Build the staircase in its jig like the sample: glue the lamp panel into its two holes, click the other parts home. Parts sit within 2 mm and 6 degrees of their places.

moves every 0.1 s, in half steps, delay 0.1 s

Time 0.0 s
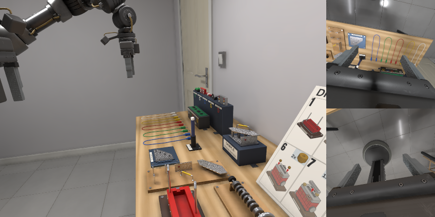C515 R418516337500600500508500400110e406408288 L467516443500600500493500600110e413433472

hold
B502500495
B507500483
B514500466
R505502496 L507502495 B520499450
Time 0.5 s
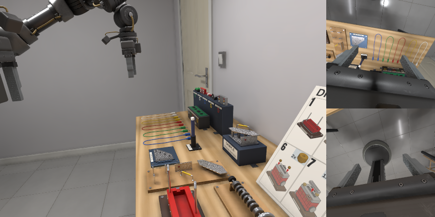C515 R419516334501600500503500400110e405408284 L472515437501600500497500600110e420434468

L508502493 B524499439
R503502492 L505502491 B527498432
B528498431
B527498433
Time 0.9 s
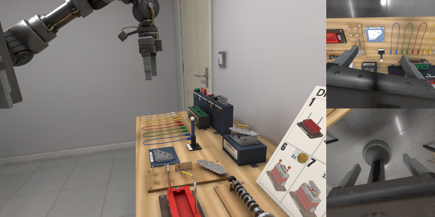C515 R422516315500600500483500401110e398408270 L495516406500600500517500599110e449434447

B524499441
B519499452
B514499466
R498498505 L496498506 B507500481
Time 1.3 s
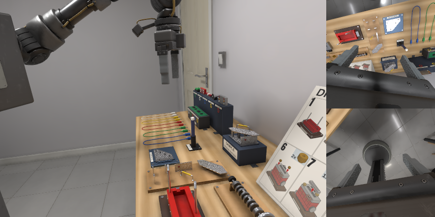C515 R422516302500600500469500405110e391408261 L507516380500600500531500595110e468434428

hold
hold
R498498505
L501500502
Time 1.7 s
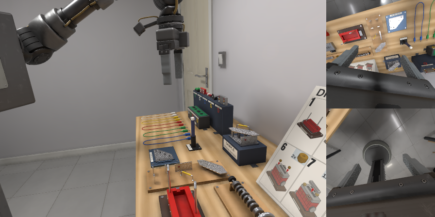C515 R421516302500600500468500405110e391408260 L507516380500600500532500595110e468434428

hold
hold
hold
hold
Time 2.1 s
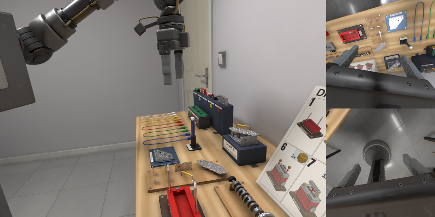C515 R422516302500600500468500405110e391408260 L507516380500600500532500595110e468434428

hold
hold
L508516514500514500460
L514532531500530500460
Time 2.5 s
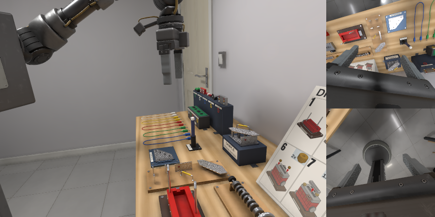C515 R421516302500600500468500405110e391408260 L508517381500600500535500594110e469434428

L522550549500544500460
L526560561500554500460
L530568570500560500460e517544543
L530570570500562500463e518554547
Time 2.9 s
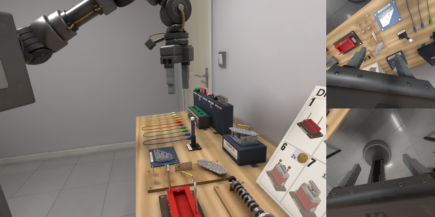C515 R421516302500600500468500405110e391408260 L513528392500600500566500575058e471440436

L532570569500564500500e518558545
L532570569500564500500e514558540
L532570571500564500500e513562538
L530570570500564500500e510558535
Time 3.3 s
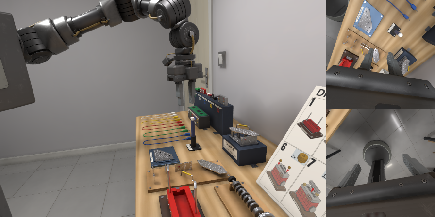C515 R421516302500600500468500405110e391408260 L519543407499600500592501538036e475453444

L527560563499558498500e507550529
L523552553501552497500e507550523
L517538538502542499500e504540516
L513528527500532500500e503524507
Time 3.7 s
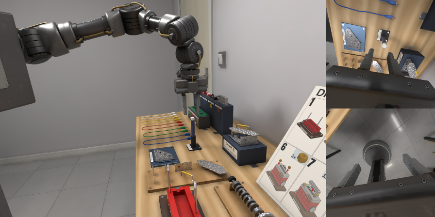C515 R422516302500600500468500405110e391408260 L524555418500600500600500502036e476463449

L507514512500518500500e501508502
Le501506502
hold
hold
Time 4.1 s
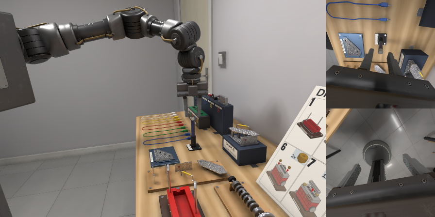C515 R421516302500600500468500405110e391408260 L525556420500600500600500494036e476465449

hold
L500516500
L500534500499502498500
L500554500
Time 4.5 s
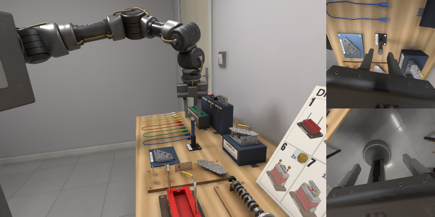C515 R421516302500600500468500405110e391408260 L525560420500600500600500494036e476467449

L500562500e505548502
L500558500
L501546502
L500528500
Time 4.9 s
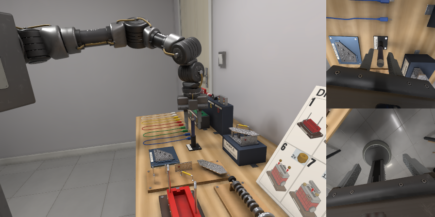C515 R422516302500600500468500405110e391408260 L525571420500600500600500493036e478475449

L500516500500500500474
L500508500
hold
hold
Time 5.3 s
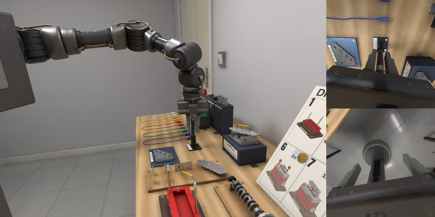C515 R421516302500600500468500405110e391408260 L525574420500600500600500493013e478477448

hold
hold
L500500500500500500496
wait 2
L500480500
L500460500
L500440500
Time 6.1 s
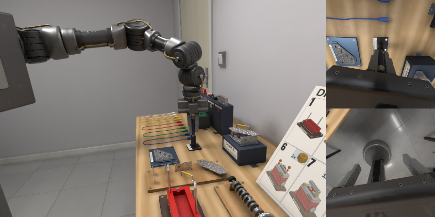C515 R422516302500600500468500405110e391408260 L526570420500600500600500493013e477475449

L495436498
L483452485
L467478470
L450500455
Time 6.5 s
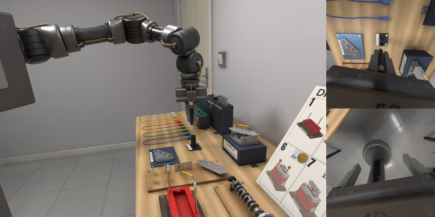C515 R421516302500600500468500405110e391408260 L522561417500600500600500493013e476469451

L439510443e499498503
L431524439e503506492
L430530437
L437538445
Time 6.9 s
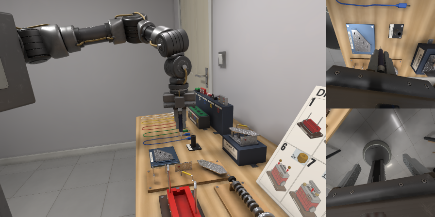C515 R421516302500600500468500405110e391408260 L509565405500600500600500493013e477470450

L447540454
L463534467
L474528478
L487516488
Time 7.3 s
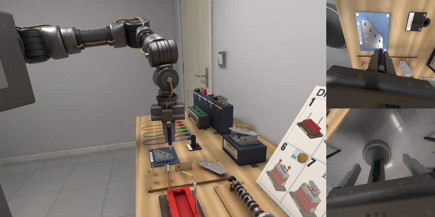C515 R422516302500600500468500405110e391408260 L501572398500600500600500493013e478475447

hold
hold
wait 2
L501504502
L501508502
